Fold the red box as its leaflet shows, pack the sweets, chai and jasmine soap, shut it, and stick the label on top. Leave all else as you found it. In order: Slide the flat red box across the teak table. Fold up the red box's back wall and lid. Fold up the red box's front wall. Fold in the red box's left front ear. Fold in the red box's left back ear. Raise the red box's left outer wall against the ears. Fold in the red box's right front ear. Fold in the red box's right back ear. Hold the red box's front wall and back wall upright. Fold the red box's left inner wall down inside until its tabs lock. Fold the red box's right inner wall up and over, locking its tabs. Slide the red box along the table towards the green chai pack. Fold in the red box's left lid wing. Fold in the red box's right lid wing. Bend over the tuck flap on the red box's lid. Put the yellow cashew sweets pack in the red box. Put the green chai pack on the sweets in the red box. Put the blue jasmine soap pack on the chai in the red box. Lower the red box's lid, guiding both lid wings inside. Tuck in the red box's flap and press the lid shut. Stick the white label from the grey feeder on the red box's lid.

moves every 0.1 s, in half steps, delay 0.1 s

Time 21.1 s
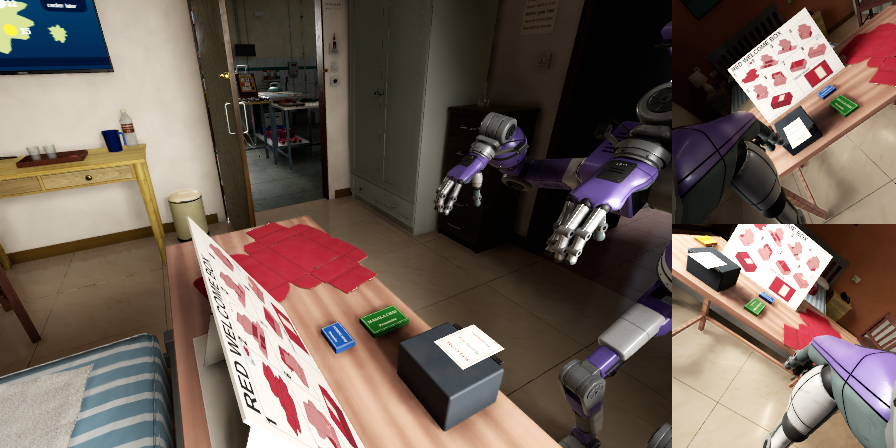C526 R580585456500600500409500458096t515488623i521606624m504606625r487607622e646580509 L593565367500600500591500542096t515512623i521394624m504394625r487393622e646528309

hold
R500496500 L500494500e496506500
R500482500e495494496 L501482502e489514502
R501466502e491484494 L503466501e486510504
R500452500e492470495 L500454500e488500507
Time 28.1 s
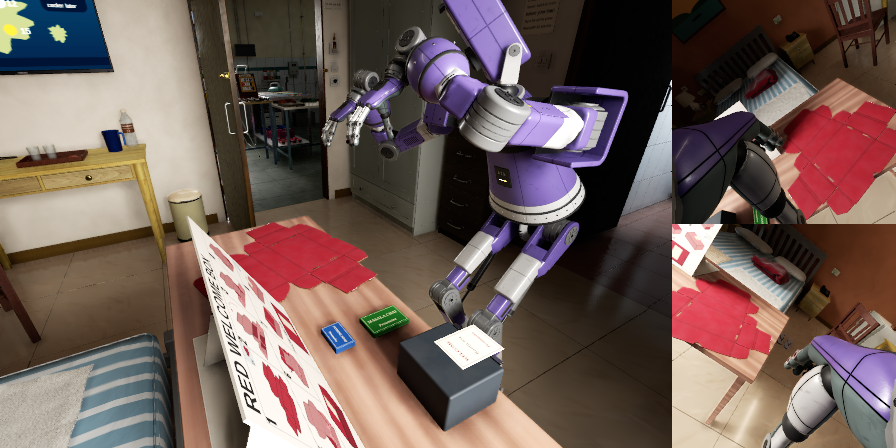C526 R501559550500600500410500456096t515488623i521606624m504606625r487607622e553572588 L516538461500600500590500544096t515512623i521394624m504394625r487393622e568522408

B508466501
B507467501
B507468501
B507470501
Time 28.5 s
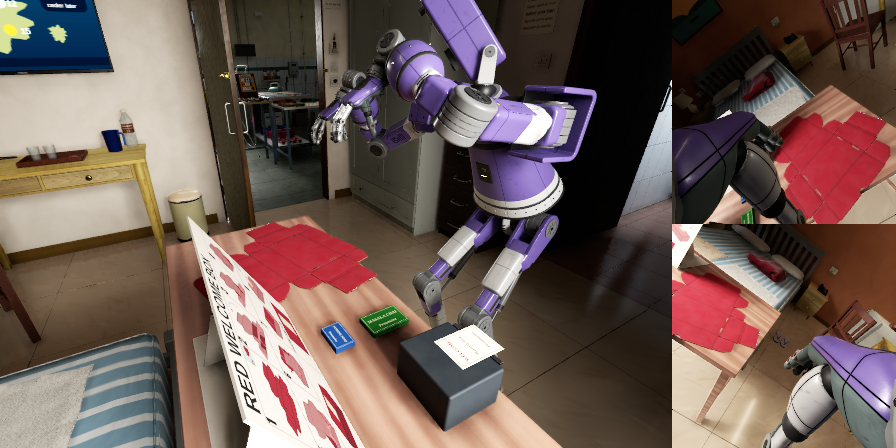C526 R491559561500600500410500456096t515488623i521606624m504606625r487607622e543572599 L507538472500600500590500544096t515512623i521394624m504394625r487393622e559522419

B507472501
B506474501
B506476501
B505477501
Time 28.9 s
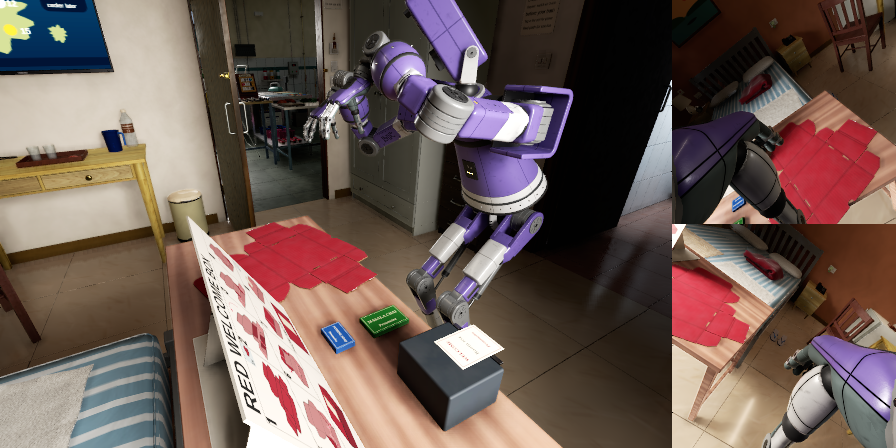C526 R483559570500600500411500455096t515488623i521606624m504606625r487607622e535572608 L500538481500600500589500545096t515512623i521394624m504394625r487393622e552522428

B505479500
B504481500
B504484500
B503486501
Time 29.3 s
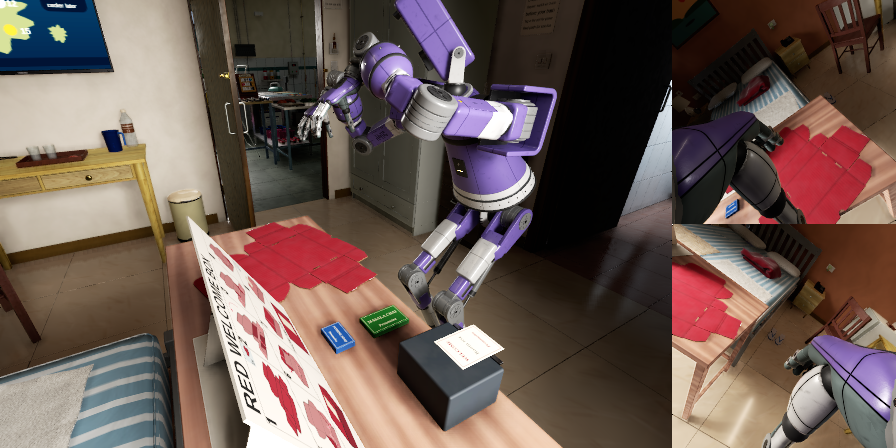C526 R478559577500600500411500455096t515488623i521606624m504606625r487607622e529572615 L494538487500600500589500545096t515512623i521394624m504394625r487393622e546522435

B503488501
B502490501
B502492500
B501495500
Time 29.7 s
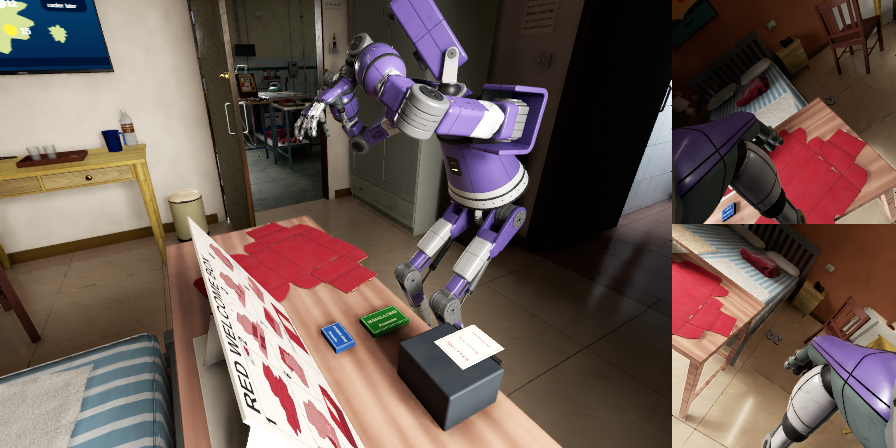C526 R475559580500600500411500455096t515488623i521606624m504606625r487607622e525572619 L491538491500600500589500545096t515512623i521394624m504394625r487393622e543522439

B501497500
hold
hold
hold
hold
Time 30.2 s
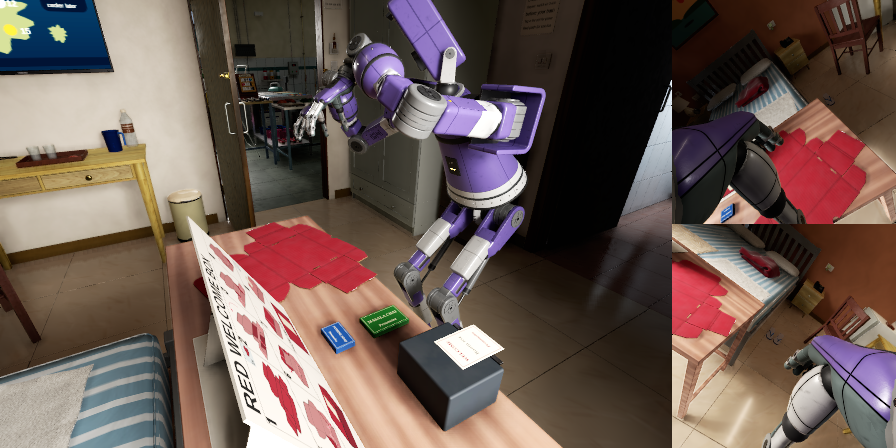C526 R474559581500600500411500455096t515488623i521606624m504606625r487607622e524572620 L490538492500600500589500545096t515512623i521394624m504394625r487393622e542522441

L499504498502502499500
L499510494504504500500
L498518485509508499500e507534481
L496526479513510499500e508556479
L495536473518512498500e514572473
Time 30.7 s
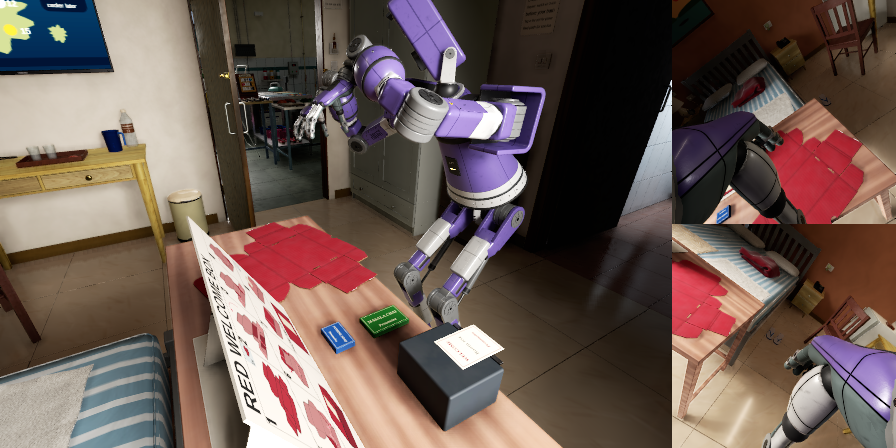C526 R474559581500600500411500455096t515488623i521606624m504606625r487607622e524572620 L490540490500600503591498542096t515512623i521394624m504394625r487393622e542525438

L497544464518512498500e522580467
L498548456517514501500e533586463
L502556447518512503500e543594464
L506564437518510505500e556600465
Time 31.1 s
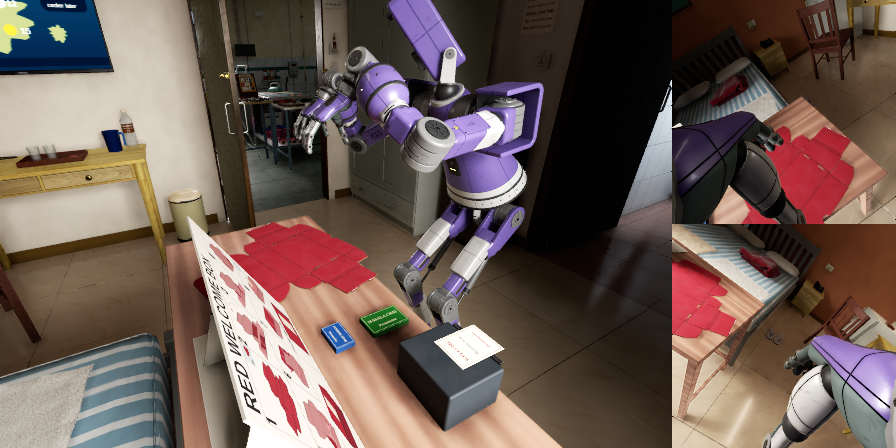C526 R474559581500600500411500455096t515488623i521606624m504606625r487607622e524572620 L489549484502599516594493533096t515512623i521394624m504394625r487393622e547541432

L511570427514508508500e569604466
L517574421510506508500e578602470
L525578416505502508500e587596476
L533578413501500509500e596588480
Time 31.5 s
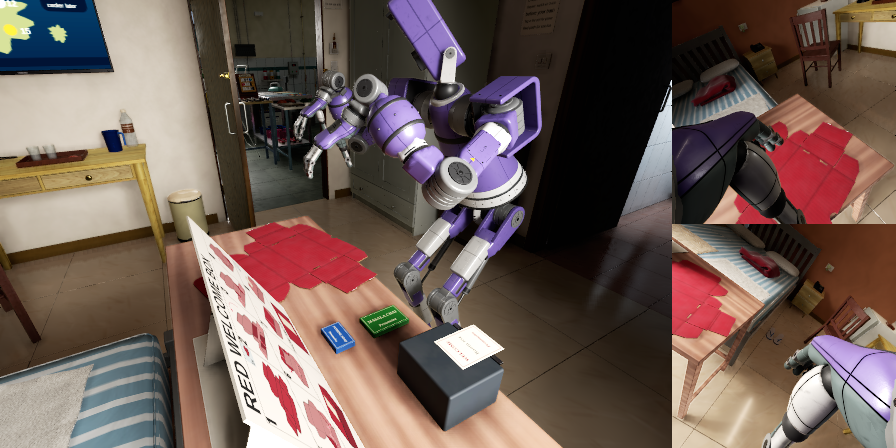C526 R474559581500600500411500455096t515488623i521606624m504606625r487607622e524572620 L491562470499597526596494527096t515512623i521394624m504394625r487393622e560561425

L542576412495500508500e599574485
L547572414492498505500e599562488
L551566419487498506500e596550492
L550556429484498505500e589538496
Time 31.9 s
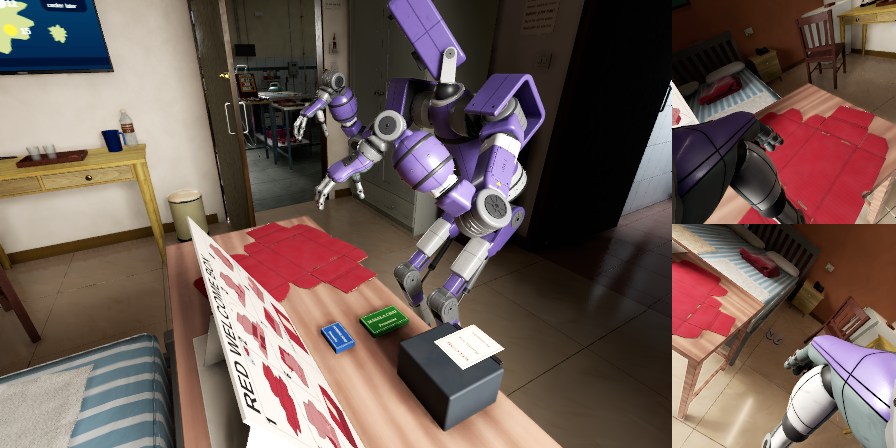C526 R474559581500600500411500455096t515488623i521606624m504606625r487607622e524572620 L499578452493597524596500527096t515512623i521394624m504394625r487393622e580577422

L549548439482500502500e579526498
L544540446484500501500e567516498
L539532457486500500500e557512500
L530520469489500497500e540506501
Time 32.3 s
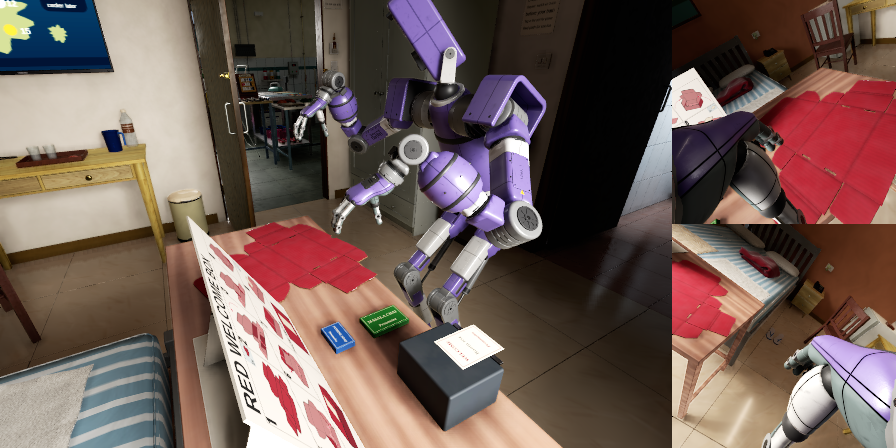C526 R474559581500600500411500455096t515488623i521606624m504606625r487607622e524572620 L509588438490599513596506527096t515512623i521394624m504394625r487393622e598584421

L521514480492500498500e526502500
L510508489
hold
hold
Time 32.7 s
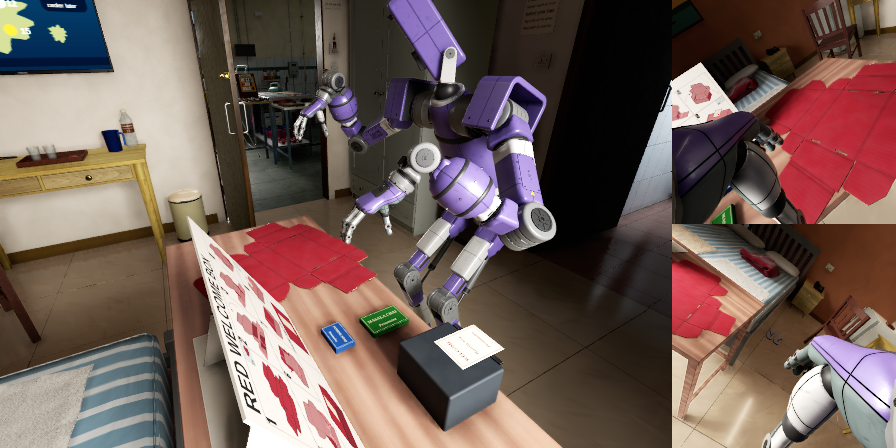C526 R474559581500600500411500455096t515488623i521606624m504606625r487607622e524572620 L514592433491599507596507526096t515512623i521394624m504394625r487393622e604585421

hold
Lt503498501i500498499
Lt530479502i501490496m500493499r500498499
Lt555449491i503474485m500482496r499488496
Lt554423470i505467478m500469489r497480491
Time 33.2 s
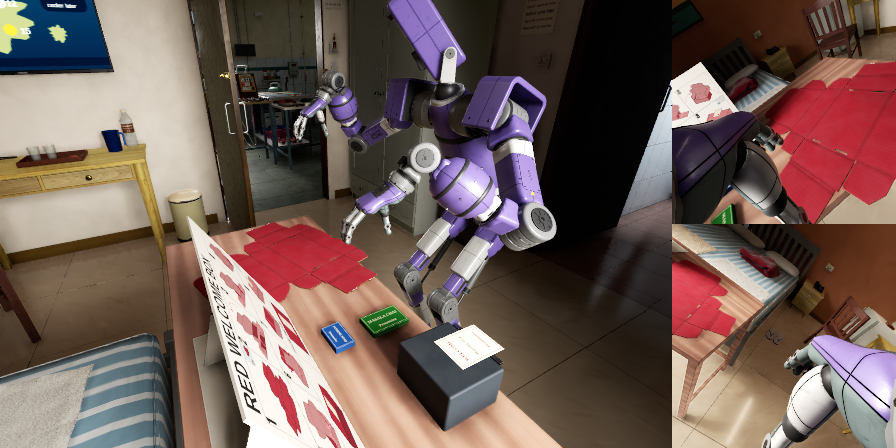C526 R474559581500600500411500455096t515488623i521606624m504606625r487607622e524572620 L514592433491599507596507527096t525507625i521393624m504392625r487393621e604584421

Lt518414455i505473478m500469485r496469480
Lt488435462i503484484m500478486r496477483
Li501495493m501488490r498487489
Lt486486491m501492493r499494494
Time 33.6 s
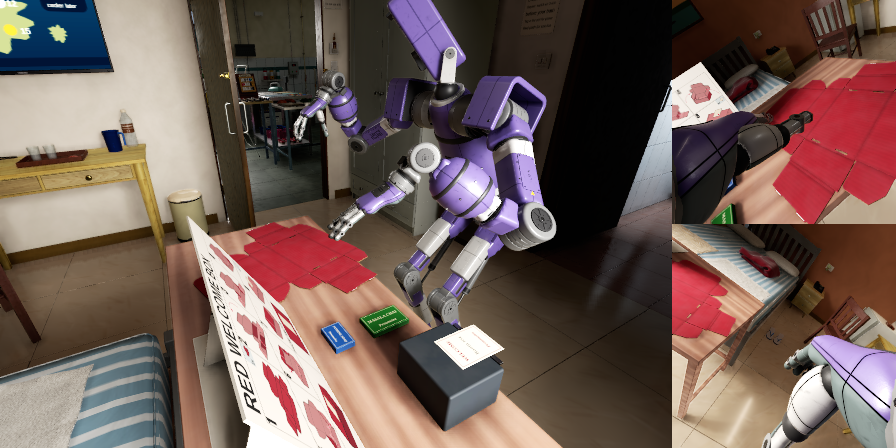C526 R474559581500600500411500455096t515488623i521606624m504606625r487607622e524572620 L514592433491599507596507527039t572411583i527358599m504355610r483361603e604584421

Lt491494497m500495495
Rt504502501i500502499 Li500499499m500497497
Rt531521502i501510496m500507499r500502499 Li500499499
Rt555551491i503526485m500518496r499512496 Li500499498
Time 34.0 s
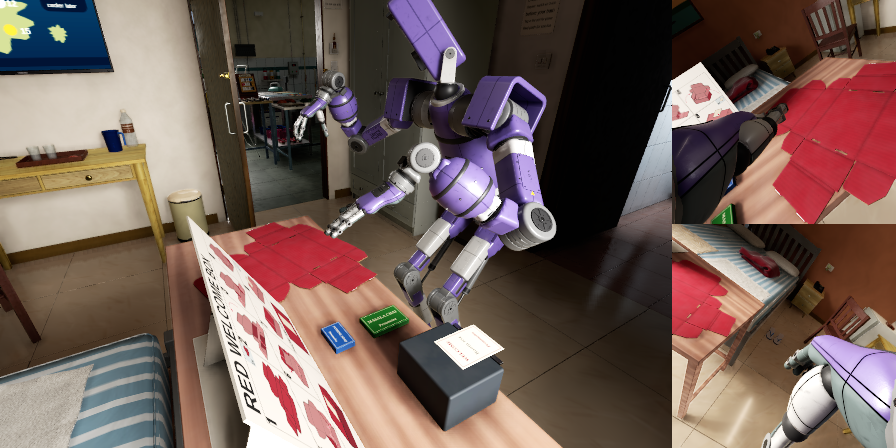C526 R474559581500600500411500455096t516488623i521606624m504606625r487607622e524572620 L514592433491599507596507527028t556396574i526360601m504347603r482355598e604584421

Rt553577471i505533477m500531489r497520491 Li500497497
Rt518586455i504527478m500531485r496531480
Rt488565462i503517483m501522486r496524483
Rt479535479i501506493m501512490
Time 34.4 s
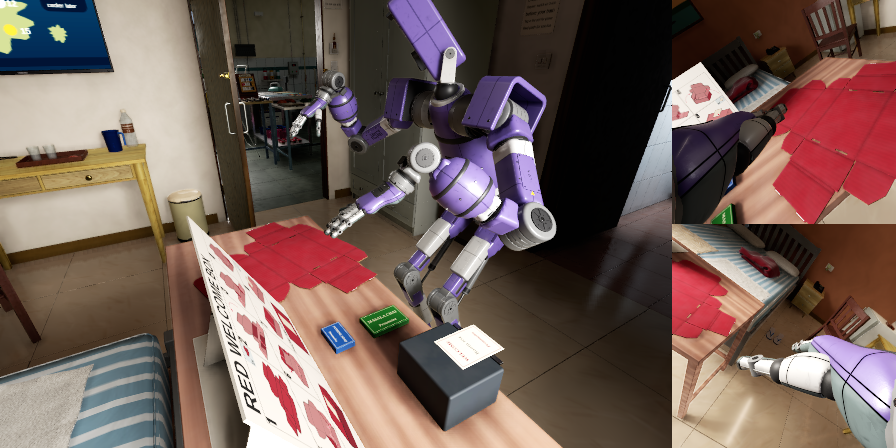C526 R474559581500600500411500455066t579551606i525633608m504633618r485624615e524572620 L514592433491599507596507527029t555396575i527357598m504346602r482355598e604584421

Rt485513493i501502497m500508493r499505494
Rt491505498i500501499m500505495r500503496 Li500500499
R495512484i501503497m500503497r500502497e506498506 L497520495
R484534448498496501500e515486521 L488564489i500500499
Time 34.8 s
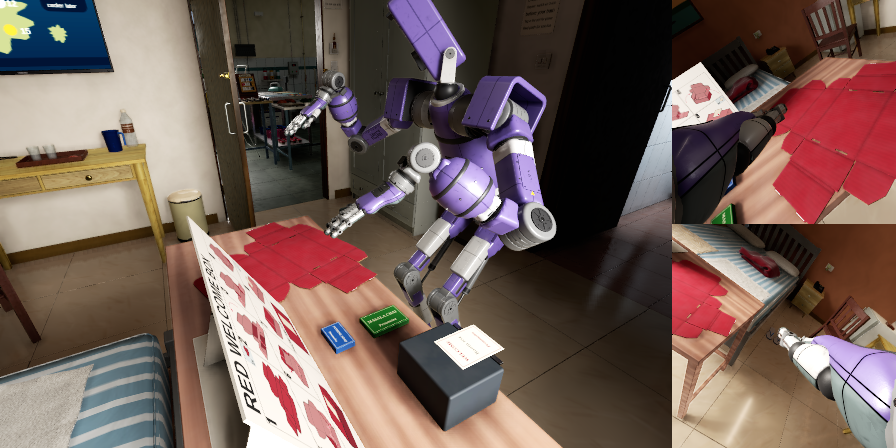C526 R474559581500600500411500455030t558602575i526641600m504652603r482644598e524572620 L514592433491599507596507527030t555396575i527356597m504346602r482355598e604584421

R478552419496494500500t499501499e517472532 L482598483
R475562407496494500500e506472520 L481610481i500500501
R476562409496494500500 L482596483498500501500
R475562407496494500500 L487586487
